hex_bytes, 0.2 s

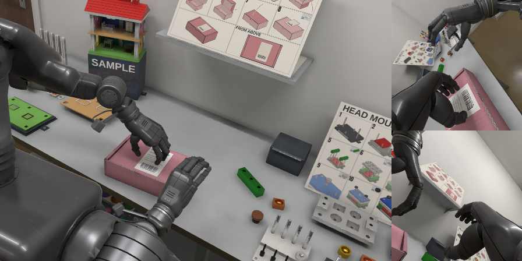R 76 645 705, 54 33 77, 14 -94 30, 70, tips 15 4 124, 21 89 125, 4 89 126, -12 89 122, -27 89 109. L -51 689 818, 8 98 18, -93 1 37, 49, tips 15 -15 124, 21 -78 125, 4 -79 125, -12 -79 121, -27 -81 110. Base. Camera 793, 7 58 81, 99 -13 0

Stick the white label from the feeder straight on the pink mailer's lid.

7FB8007FF8008008004518008008008008008008008008008008008008008008007D69C170080080080048180084B8008007AD8008007B68008007AD8008007B97F4800800800
